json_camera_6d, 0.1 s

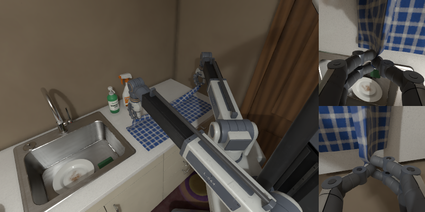R 305 -172 1265, -2 63 78, -66 -59 47, 0, tips 0 -3 141, 12 6 145, -12 5 144. L -145 62 950, -14 66 74, 64 63 -43, 0, tips 0 8 144, 12 -2 145, -12 -3 145. Camera 1675, -1 -80 -60
{"right": {"position": [0.305, -0.172, 1.265], "rotation": [-0.751, 0.505, -0.426, -0.660, -0.589, 0.466], "gripper": 0.000, "thumb": [0.000, -0.003, 0.141], "index": [0.012, 0.006, 0.145], "middle": [-0.012, 0.005, 0.144]}, "left": {"position": [-0.145, 0.062, 0.950], "rotation": [0.754, -0.412, 0.512, 0.640, 0.633, -0.435], "gripper": 0.000, "thumb": [0.000, 0.008, 0.144], "index": [0.012, -0.002, 0.145], "middle": [-0.012, -0.003, 0.145]}}

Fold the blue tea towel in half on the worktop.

{"right": {"position": [0.332, -0.126, 1.264], "rotation": [-0.751, 0.440, -0.493, -0.661, -0.501, 0.559], "gripper": 0.000, "thumb": [0.000, 0.017, 0.128], "index": [0.012, -0.014, 0.134], "middle": [-0.012, -0.014, 0.133]}, "left": {"position": [-0.119, 0.108, 0.949], "rotation": [0.753, -0.407, 0.518, 0.657, 0.515, -0.550], "gripper": 0.000, "thumb": [0.000, -0.019, 0.126], "index": [0.012, 0.020, 0.132], "middle": [-0.012, 0.019, 0.132]}}
